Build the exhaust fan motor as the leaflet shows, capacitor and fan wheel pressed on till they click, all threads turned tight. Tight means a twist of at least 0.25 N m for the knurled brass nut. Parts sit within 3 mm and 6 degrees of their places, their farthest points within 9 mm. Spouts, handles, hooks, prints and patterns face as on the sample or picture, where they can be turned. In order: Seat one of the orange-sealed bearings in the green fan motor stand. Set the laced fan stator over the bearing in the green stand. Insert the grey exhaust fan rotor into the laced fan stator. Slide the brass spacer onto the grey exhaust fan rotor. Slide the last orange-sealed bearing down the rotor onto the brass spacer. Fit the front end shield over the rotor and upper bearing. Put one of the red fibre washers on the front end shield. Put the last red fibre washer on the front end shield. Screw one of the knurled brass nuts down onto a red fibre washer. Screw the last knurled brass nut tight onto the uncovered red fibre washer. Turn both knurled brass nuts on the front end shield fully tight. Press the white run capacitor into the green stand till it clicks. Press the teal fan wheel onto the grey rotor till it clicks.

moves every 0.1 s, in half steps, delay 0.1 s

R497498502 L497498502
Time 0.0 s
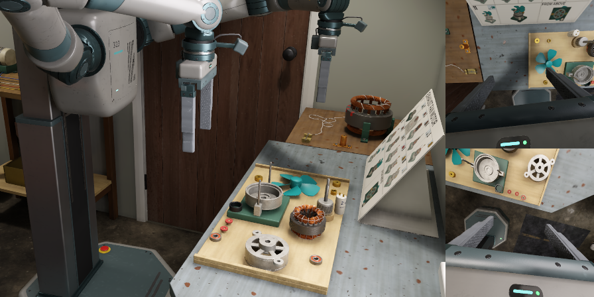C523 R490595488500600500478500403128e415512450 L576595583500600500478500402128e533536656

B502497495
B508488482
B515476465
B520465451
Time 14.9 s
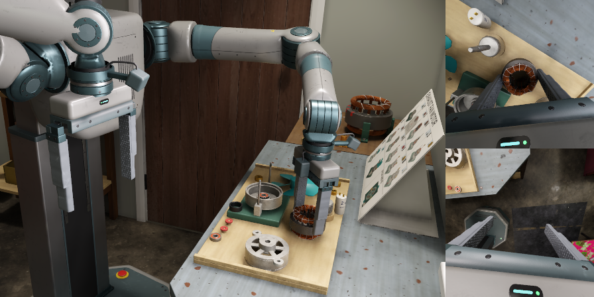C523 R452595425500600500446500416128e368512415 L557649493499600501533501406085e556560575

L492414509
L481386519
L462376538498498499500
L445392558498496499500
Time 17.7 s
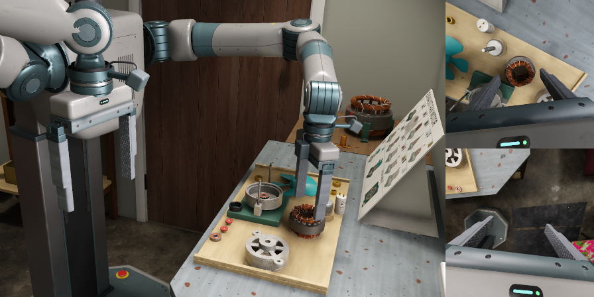C523 R452595425500600500446500416128e368512415 L556639494500600500525500403098e556555577

L500550500
L499554502e499530490
L499544502e499522494
L499526502
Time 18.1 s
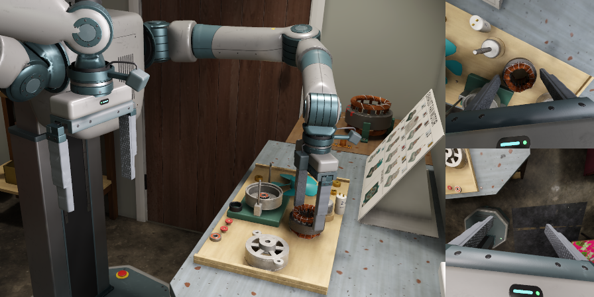C523 R452595425500600500446500416128e368511415 L556646493500600501525501403098e556558576

L499512502
hold
hold
L501498503500500500460
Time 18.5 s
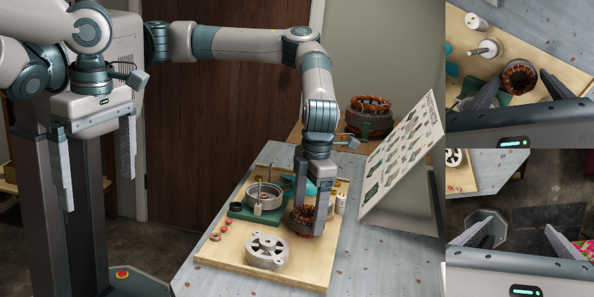C523 R452595425500600500446500416128e368512415 L556649493500600500525500403098e556560576

L500498504500500500460
L498498503500500500460
L499498502498500499490
L499494502497500501490
L499476502499500502490
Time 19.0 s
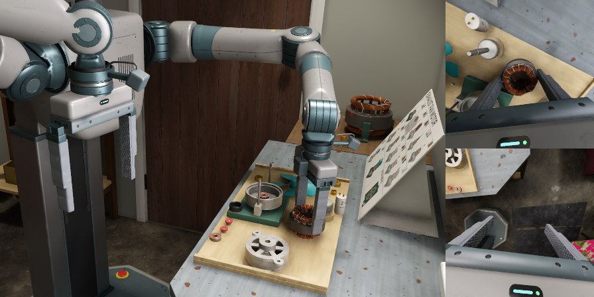C523 R452595425500600500446500416128e368512415 L557649493500600501525501403085e556560576

L498452503
L490416513498498499500
L478390524
L457380542498496499500
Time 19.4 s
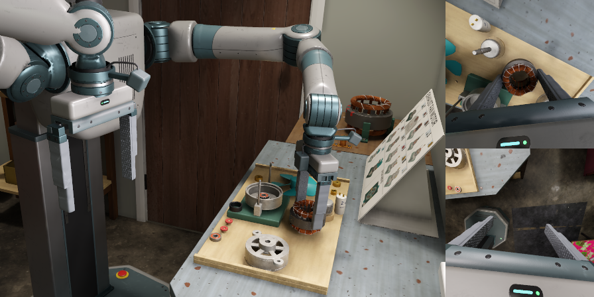C523 R452595425500600500446500416128e368512415 L556644494499600500526500403085e556557577

L441384560500494500500
L427396572500492500500e501432562
L421408581502490501500e500438564
L421420578502490501500e498444560
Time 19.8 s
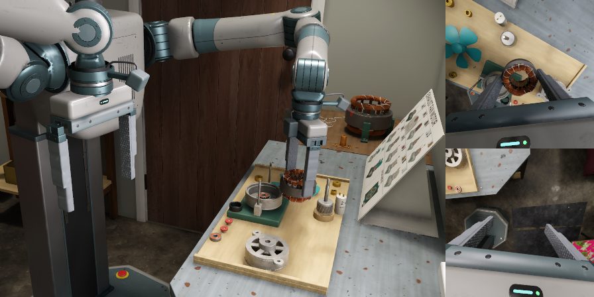C523 R452595425500600500446500416128e368512415 L548626501500600499528499404085e557546586

L426436574502490501500e497452554
L438470562500492500500e498472541
L452504550500492500500
L466550535
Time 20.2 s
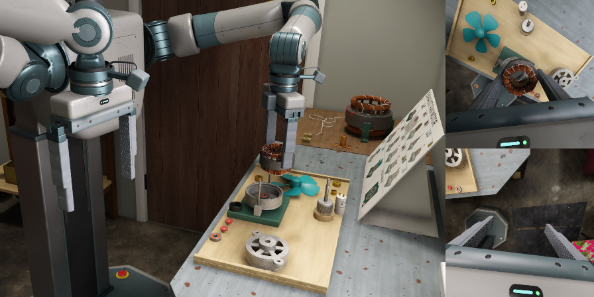C523 R451595425500600500446500416128e368512415 L537616513500600499533499406085e556538595

L479578522
L487584513
L493570507
L497542505
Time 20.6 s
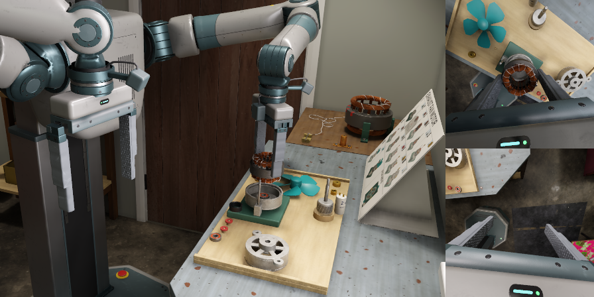C523 R452595425500600500446500416128e368512415 L532627517500600500535500407085e558543597

L498518503
hold
hold
hold
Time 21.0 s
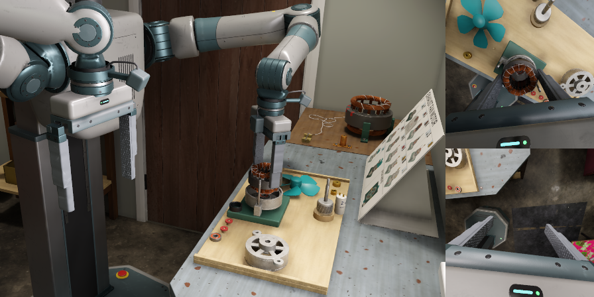C523 R452595425500600500446500416128e368512415 L532633517500600500535500407085e558547596

hold
L499506502
L498516503500502500500e501512494
L498526503e501514491
L499530502e503520495
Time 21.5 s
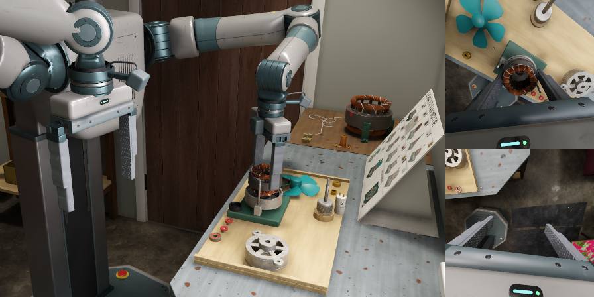C523 R452595425500600500446500416128e368512415 L532634517500600500535500406085e558547596

L499530502e503522495
L498528503e501518494
L500528504e502520497
L500528504e502522497
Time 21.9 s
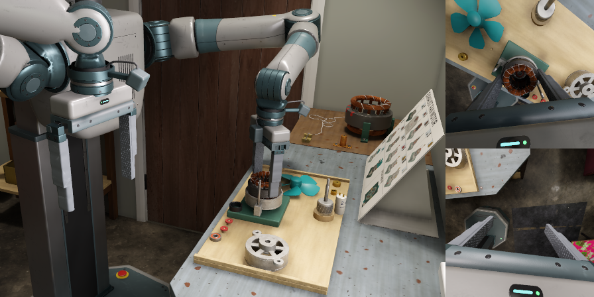C523 R452595425500600500446500416128e368511415 L532639517500600500535500406085e559550595

L500522504e501514498
hold
hold
hold
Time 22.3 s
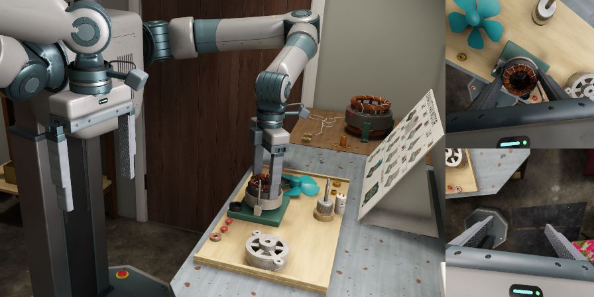C523 R451595425500600500446500416128e369512415 L532640517500600500535500406085e559551595

hold
hold
L500508504
L499496502
L499494502
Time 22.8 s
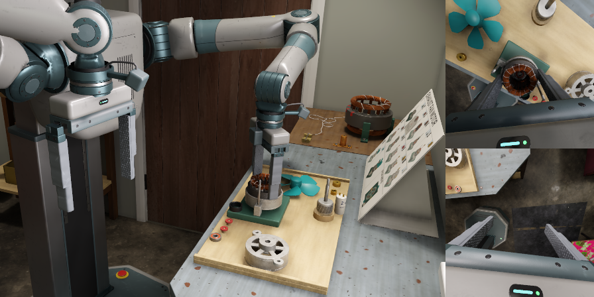C523 R451595425500600500446500416128e369512415 L532640517500600500535500406085e559551595

L499498502499500502510
L499498502499500502508
hold
hold
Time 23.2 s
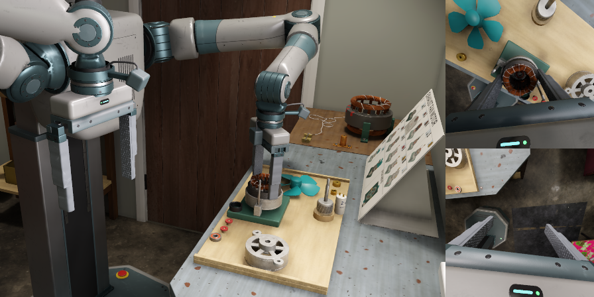C523 R452595425500600500446500416128e368512415 L532640517500600500535500406085e559551595

hold
hold
L498496503
L498478503
L501454503
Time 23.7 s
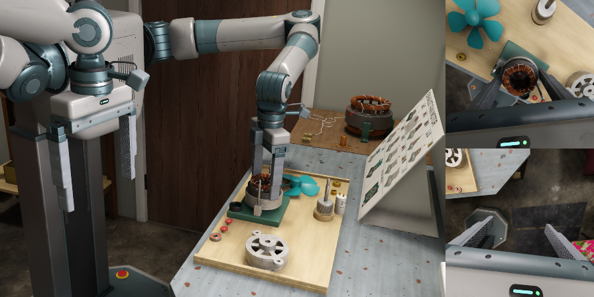C523 R452595425500600500446500416128e368512415 L532640517500600500535500406093e559551595

L504424500
L509404501
L524404499e491448511
L544416497502500501460e493458512
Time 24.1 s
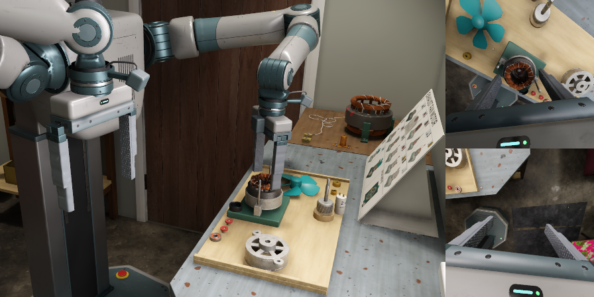C523 R452595425500600500446500416128e368512415 L533631517500600499535500406093e558546597

L572442491502500501460e496476510
L595466488502500501460e500496504
L613492486500500500463e503512499
L620512485
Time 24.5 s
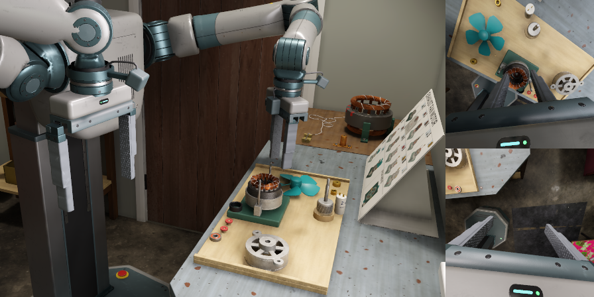C523 R451595425500600500446500416128e368512415 L542620515499600500535500406051e557540598

L620526485
L613530486
L593528490
L571522492
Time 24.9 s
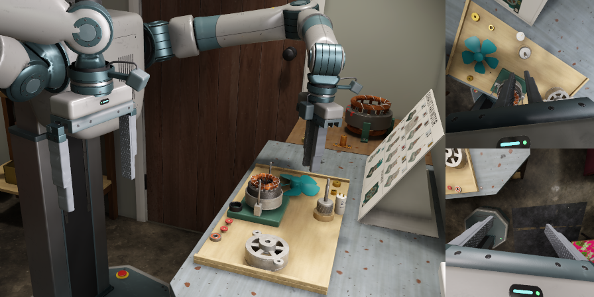C523 R452595425500600500446500416128e368512415 L561623513498600500535501406023e558545597

L543514496
hold
hold
L501500503
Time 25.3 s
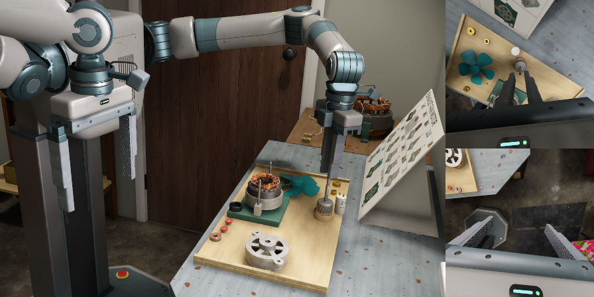C523 R452595425500600500446500416128e368512415 L570625511499600500535501406023e558548595

hold
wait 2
L499510502
L499524502
L499540502
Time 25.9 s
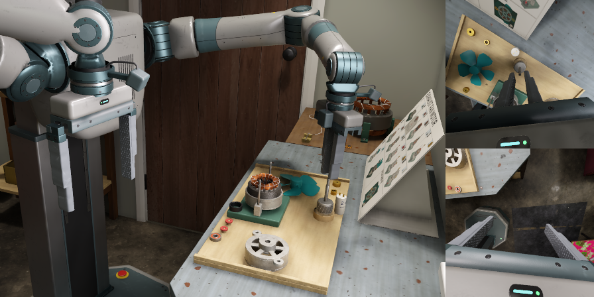C523 R452595425500600500446500416128e368512415 L571626511499600500535500406023e558548595

L499550502
L499552502
L499548502
L499536502e500514496
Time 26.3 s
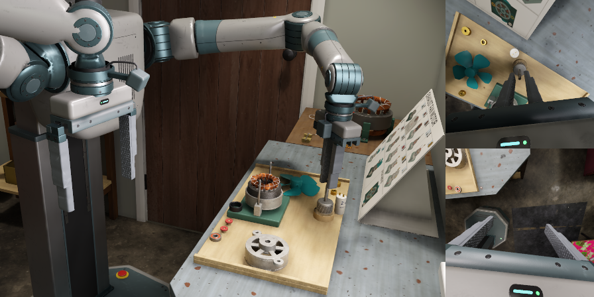C523 R452595425500600500446500416128e368512415 L571633511499600500535501406023e559552594

L499522502e500512496
Le500504493
hold
hold
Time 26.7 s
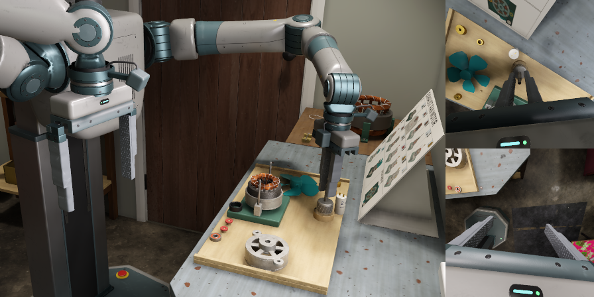C523 R452595425500600500446500416128e368512415 L571638511499600500535500406023e559554594

hold
L501498503500500500477
hold
hold
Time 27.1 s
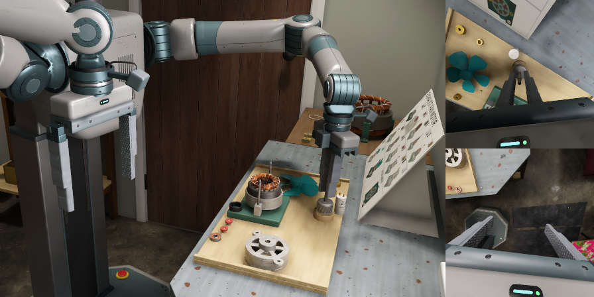C523 R452595425500600500446500416128e368512415 L571638511499600500535500406008e559554594

hold
L498494503
L498474503
L495448504
L486408503
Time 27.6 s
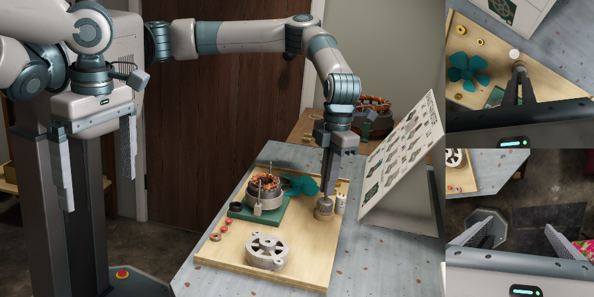C523 R452595425500600500446500416128e368512415 L571637511499600500535501406009e559554594

L472378506
L447372509498502499500
L423380513
L397412518e489444517
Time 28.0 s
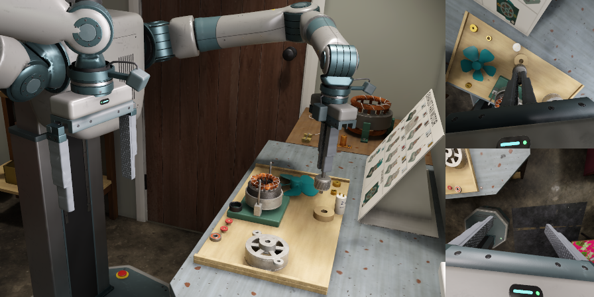C523 R452595425500600500446500416128e368512415 L566620512500600500534500406009e558545596

L376440521e490452513
L364476526e491466506
L364500526e494480499
L382514523e497492493
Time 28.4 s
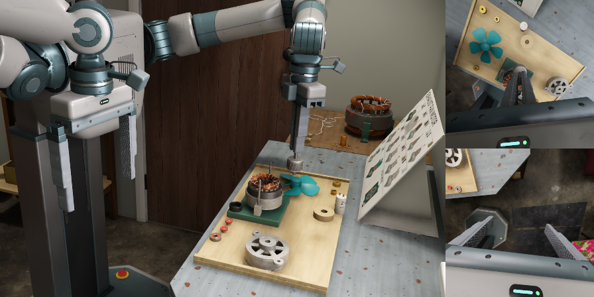C523 R452595425500600500446500416128e368511415 L547611515500600500534499406009e556537599

L408516518e499498490
L443512512e499500490
hold
hold
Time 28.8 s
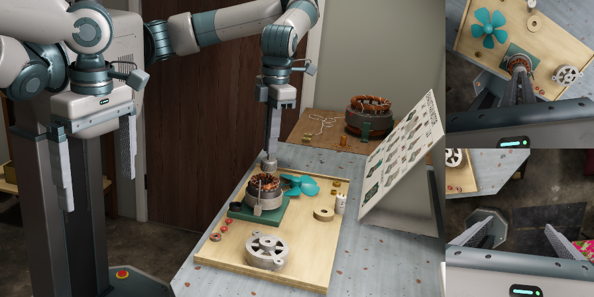C523 R452595425500600500446500416128e368511415 L533614517500600500534500406009e556535599

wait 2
L498496503
hold
L498502503
L498512503
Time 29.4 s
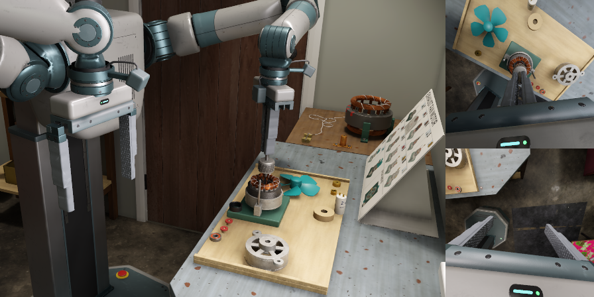C523 R452595425500600500446500416128e368512415 L532614517500600500534500406009e556535598

L496526502
L498536503
L498544503
L499548502
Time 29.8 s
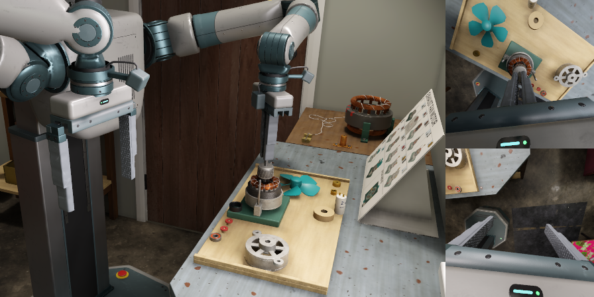C523 R452595425500600500446500416128e368512415 L532619517500600500534500406009e556537598

L499548502
L498544503
L498536503
L498532503
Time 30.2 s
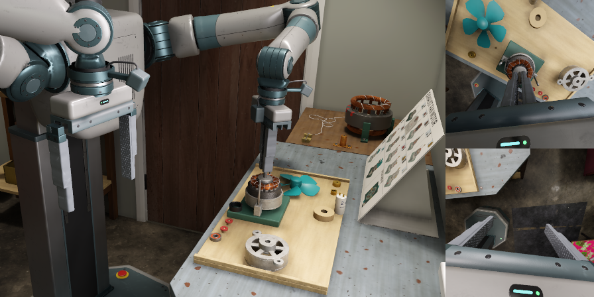C523 R452595425500600500446500416128e368512415 L532627517500600500534500406009e558542597

L500530504
L499536506
L500538507e503520495
Le501516494
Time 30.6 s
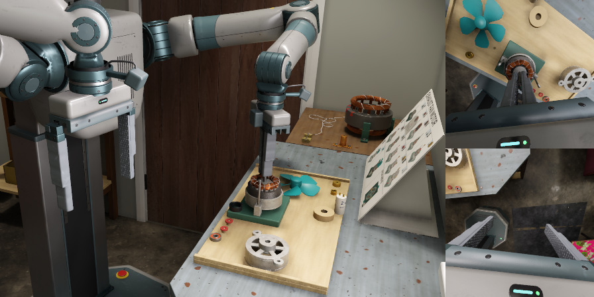C523 R451595425500600500446500416128e368511415 L532629517501600499534499406009e558545597

hold
hold
L499522506
hold
hold
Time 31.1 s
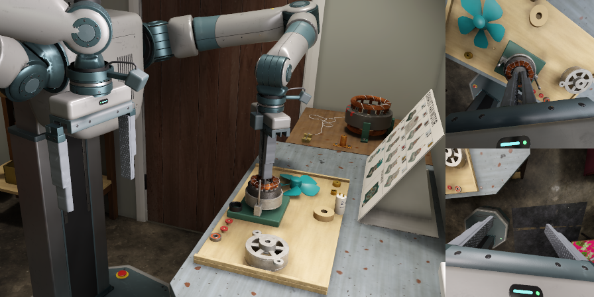C523 R451595425500600500446500416128e369512415 L532631517500600499534499406009e558545597

L500508504
L498498503
L498494503
L498498503502500501510
L498496503500500500509
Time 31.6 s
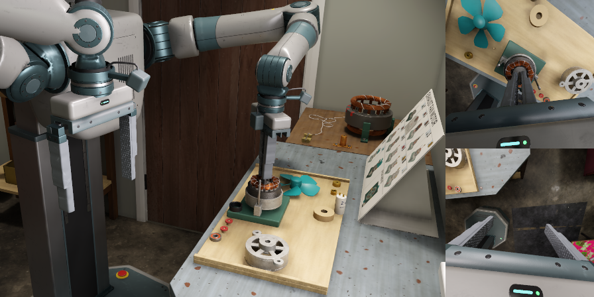C523 R452595425500600500446500416128e369512415 L532631517500600500534500406010e558545596

hold
hold
L501494503
L501470503
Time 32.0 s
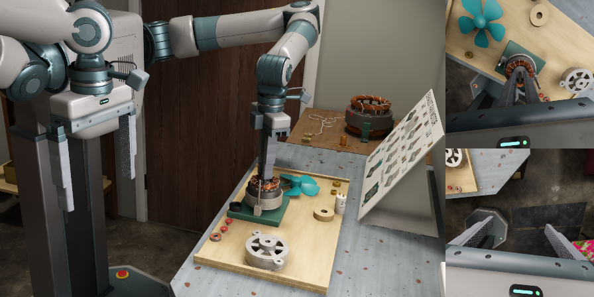C523 R451595425500600500446500416128e368512415 L532630517500600500534500406018e558545596

L501442503
L499418502
L499412502
L498438503
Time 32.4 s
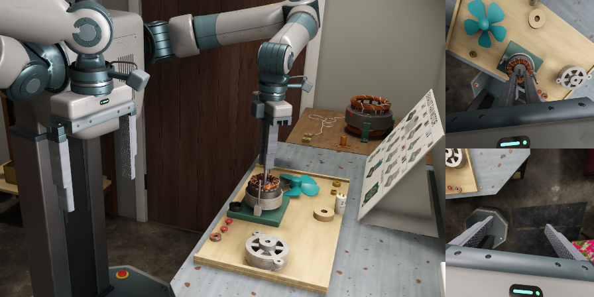C523 R452595425500600500446500416128e368512415 L532622517500600499534500406018e557541597

L498468503
L501492503
Le497492493
hold
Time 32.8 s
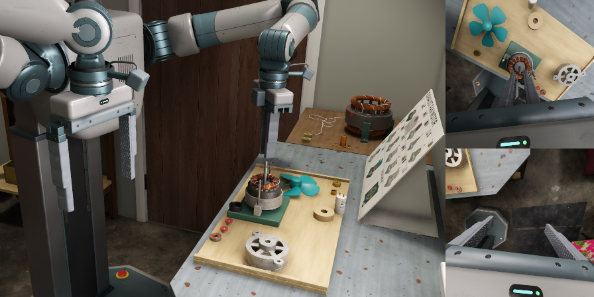C523 R452595425500600500446500416128e368512415 L532616517500600500534500406018e556537598

L498498503500500500482
hold
hold
hold
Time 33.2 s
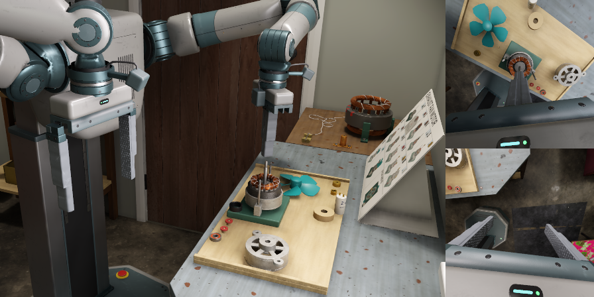C523 R452595425500600500446500416128e368512415 L532616517500600500534500406000e556536598

L499502502
L499510502
L499520502
L500526504
L500528504
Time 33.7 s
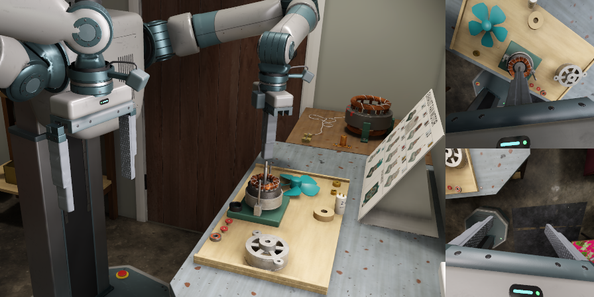C523 R452595425500600500446500416128e368512415 L532618517500600500534500406000e556537598

L501528506
L501526506
L500532507
L500536507
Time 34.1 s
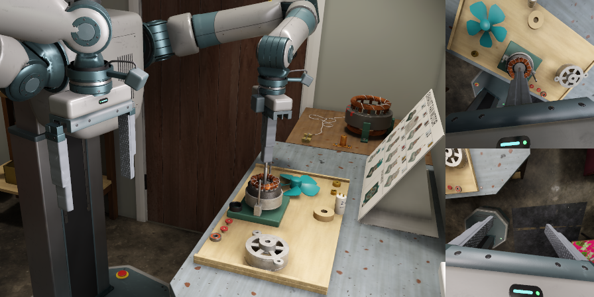C523 R451595425500600500446500416128e368511415 L532620517500600499534499406000e557539598

L500540507
L500544507
hold
hold
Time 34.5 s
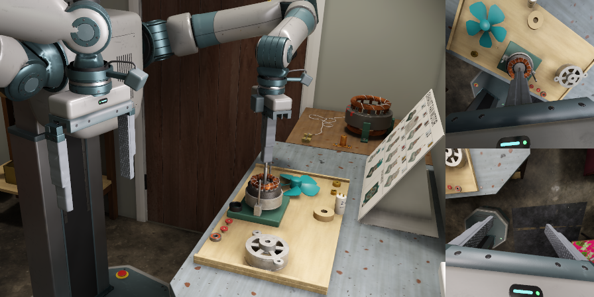C523 R451595425500600500446500416128e369511415 L532620517501600498534498406000e557539598

hold
L499520509
L501496510
L504474509
L509454513
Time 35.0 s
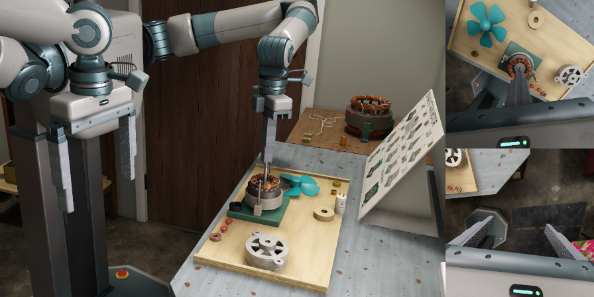C523 R452596425500600500446500416128e369512415 L532620517500600499534499406000e557539598

L524454518502500501500
L541474528502500501530
L568512538503500502500e506516539
L591542547e509530550
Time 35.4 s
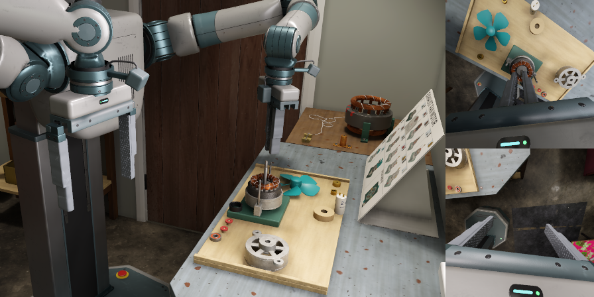C523 R451595425500600500446500416128e368512415 L536615520499600500534501406027e557537601

L604564553
L607574555
L605580554
L605582554501500498500
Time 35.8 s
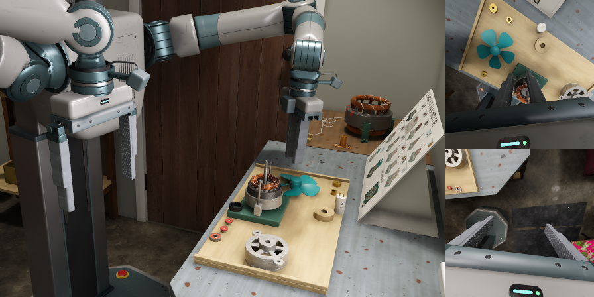C523 R452595425500600500446500416128e368512415 L553624528498600501534502406030e558543610

L605584554
L604584553
L604582553
L598576551e503546518
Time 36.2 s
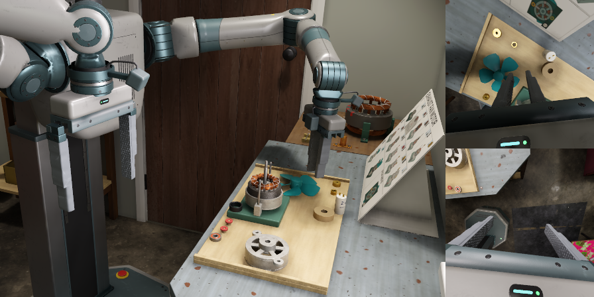C523 R452595425500600500446500416128e368512415 L570638536498600502534502406030e559552617

L583564545e501536513
L563548532e501528506
L537530521e501518503
Le500506500
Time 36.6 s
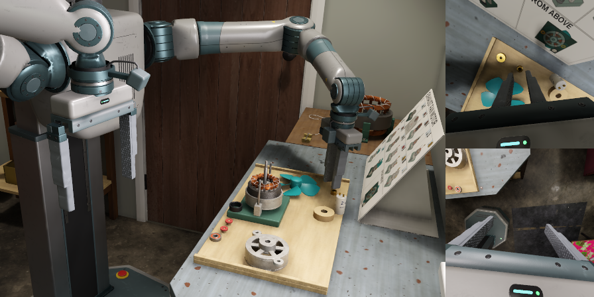C523 R452595425500600500446500416128e368512415 L583648542498600502534502406030e559558620

hold
hold
hold
hold
hold
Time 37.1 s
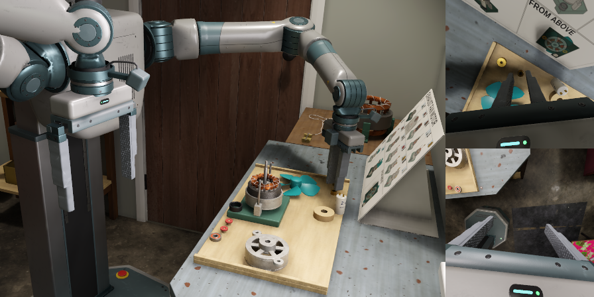C523 R452595425500600500446500416128e368512415 L584649543499600502534502406030e559559620

hold
L498498499
hold
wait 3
L500512500
